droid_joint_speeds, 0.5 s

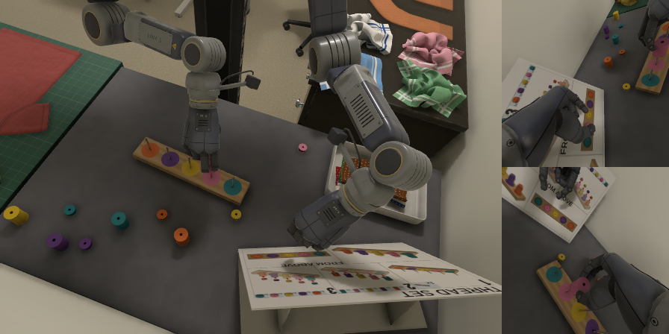R joints -6 27 -54 85 -9 -77 55, 457 83 113, 3 1 -100, 99 14 3, 24, tips 15 27 124, 24 66 125, 6 66 125, -10 43 56, -22 42 51. L joints 27 50 -13 47 41 -86 -65, 599 307 147, -11 2 -99, -64 76 8, 14, tips 15 -26 125, 15 -67 125, 6 -43 74, -10 -40 66, -21 -39 59. Torso joints 717. Base. Camera 819 173 740, -50 1 -87, -14 99 9

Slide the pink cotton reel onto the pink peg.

[0.00, -0.03, -0.01, -0.08, -0.03, 0.09, 0.03, 0.91, 0.000, 0.000, 0.000, 0.000, 0.000, 0.000, 0.000, 0.000, 0.000, 0.000, 0.000, 0.000, 0.000, 0.000, 0.000, 0.00, 0.00, 0.00, 0.00, 0.00, 0.00, 0.00, 0.85, 0.000, 0.000, 0.000, 0.000, 0.000, 0.000, 0.000, 0.000, 0.000, 0.000, 0.000, 0.000, 0.000, 0.000, 0.000, 0.000, 0.000, 0.000, 0.000]
